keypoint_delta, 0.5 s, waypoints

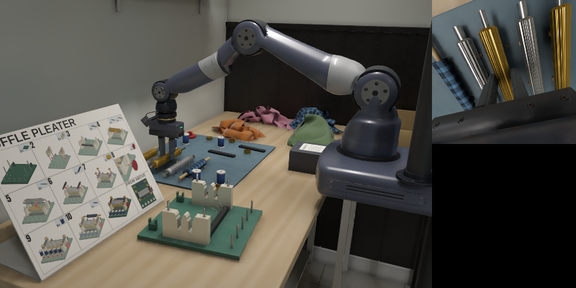R -156 461 1293, 1 100 0, -90 1 43, 25. Base. Camera 510, 1 31 95, 100 -2 0

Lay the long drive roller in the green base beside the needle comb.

R512451389536486486581496463 B500500500
